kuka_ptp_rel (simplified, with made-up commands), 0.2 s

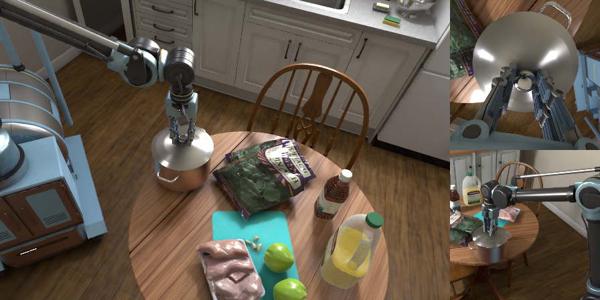R joints -63 18 113 -1 89 95, 563 592 173, 1 1 -100, -52 -85 -1, 34. Camera 1212 343 888, -57 36 -74, 45 89 9

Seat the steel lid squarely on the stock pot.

PTP_REL {A1 0.02, A2 0.04, A3 0.11, A4 0.00, A5 0.08, A6 -0.02}
GRIP(55.3)
